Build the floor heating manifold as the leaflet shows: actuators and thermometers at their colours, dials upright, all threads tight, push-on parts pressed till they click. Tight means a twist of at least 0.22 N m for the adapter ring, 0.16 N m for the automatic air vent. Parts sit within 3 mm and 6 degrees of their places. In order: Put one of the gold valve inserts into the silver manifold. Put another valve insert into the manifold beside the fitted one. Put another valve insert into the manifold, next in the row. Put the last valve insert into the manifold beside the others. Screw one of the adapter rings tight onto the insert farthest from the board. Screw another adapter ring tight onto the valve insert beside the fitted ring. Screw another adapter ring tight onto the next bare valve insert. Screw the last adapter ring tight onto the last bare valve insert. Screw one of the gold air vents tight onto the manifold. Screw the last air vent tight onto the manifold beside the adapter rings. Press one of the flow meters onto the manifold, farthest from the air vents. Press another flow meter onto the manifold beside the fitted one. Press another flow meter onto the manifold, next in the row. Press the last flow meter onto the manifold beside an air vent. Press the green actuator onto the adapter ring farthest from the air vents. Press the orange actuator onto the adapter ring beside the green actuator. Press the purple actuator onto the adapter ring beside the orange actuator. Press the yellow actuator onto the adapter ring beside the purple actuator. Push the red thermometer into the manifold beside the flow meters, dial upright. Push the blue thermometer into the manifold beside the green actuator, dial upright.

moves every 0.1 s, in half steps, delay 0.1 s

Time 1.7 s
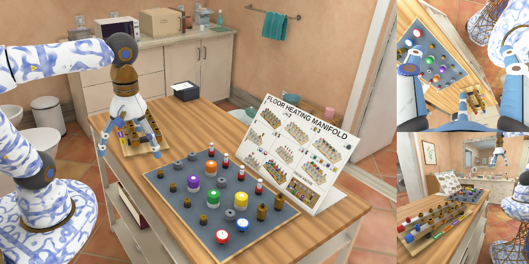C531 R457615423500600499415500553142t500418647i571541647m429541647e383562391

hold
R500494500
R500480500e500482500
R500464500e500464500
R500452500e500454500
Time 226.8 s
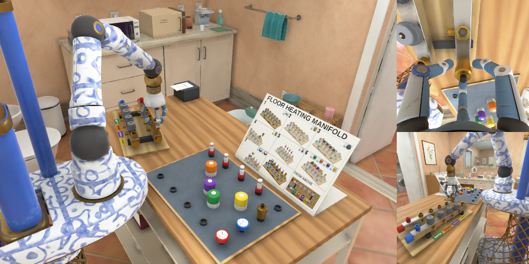C531 R455670548500600500600500491041t500471647i525515646m475514646e416559494

R502498499500396500500
R500498500502396499500
R500498500502396499500
R500500500500396500500e519496495
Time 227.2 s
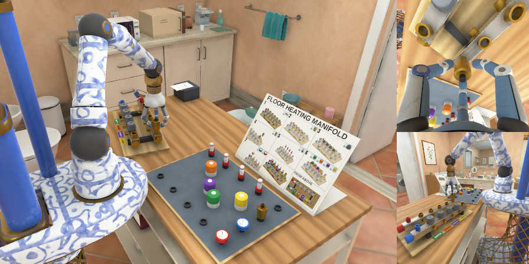C531 R456670548500600500577500564041t500471647i525515646m475514646e422557492

R500498500500396500500
R500500500500396500500
R502498499502396499500
R502500499502396499500
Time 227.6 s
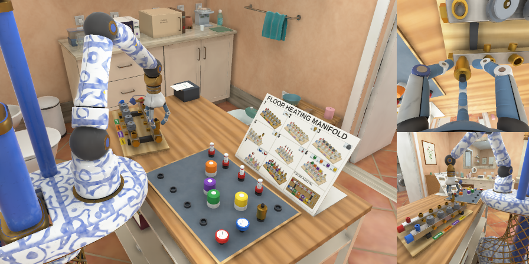C531 R455670548500600500511500599041t500471647i525515646m475514646e427557490

R499500498500396500500t500505500i496498500m504498500
R500498500500396500500
R500498500500420500500t500505500i496498500
R500500500500460500500t500505500i496497500m504498500
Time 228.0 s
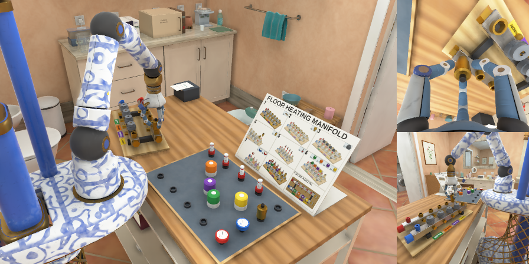C531 R456670548500600500446500584038t500474647i524514646m477514646e433556488

Rt500505500i496497500m504498500
Rt500501500i496497500m504498500
R500500500500500500500t500501500i499500500m500499500
Rt500506497i493496497m506496497
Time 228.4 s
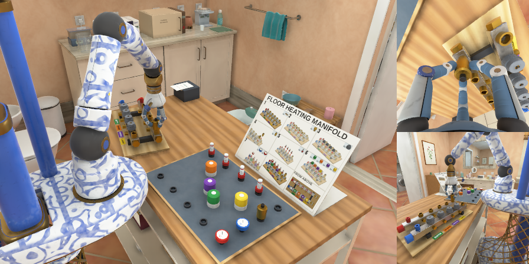C531 R456670548500600500426500567029t500477647i520511647m481512647e434556488

R500502500500524500500t500512495i487493494m512493494
R500502500500566500500t500515493i484491491m516491491e479500506
R500500500500594500500t500514494
R498500501500604500500
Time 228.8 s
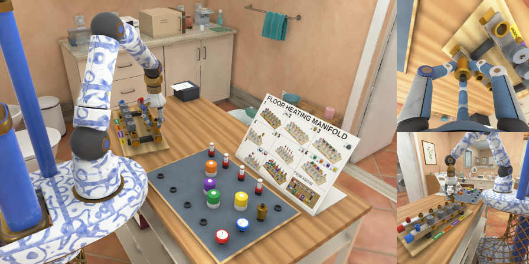C531 R456670548500600500449500586026t500479646i519510646m482511646e432556489

R500500500498606501500
R500500500498606501500
R498502501500604500500
R498502501500604500500e471504509
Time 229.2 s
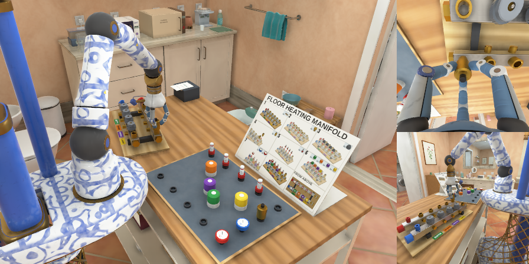C531 R456670548500600500525500597026t500479646i519510646m482511646e427557490

R500500500500606500500
R500502500498606501500
R500502500498606501500
R500502500500604500500
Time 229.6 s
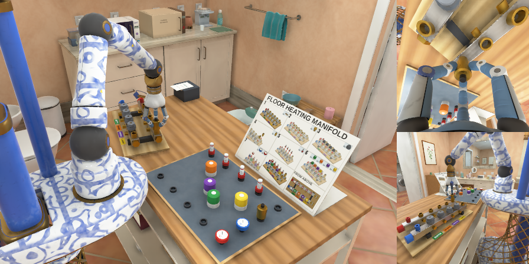C531 R456670548500600500586500552026t500479646i519510646m482511646e422558492

R500502500500604500500e466510513
R500502500498606501500
R500502500498606501500i484492492m514490493
R500502500500606500500
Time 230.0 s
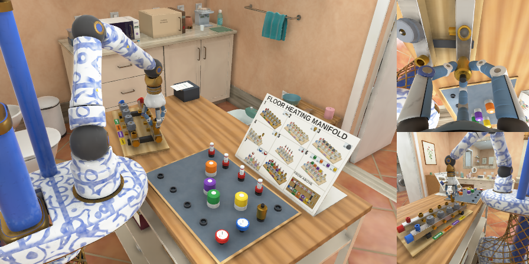C531 R456670548500600500597500477026t500480646i519511646m482511646e416560495

R500504500497604499500
R500504500498604501500
R500504500498604501500e465520515
R499504498498606501500
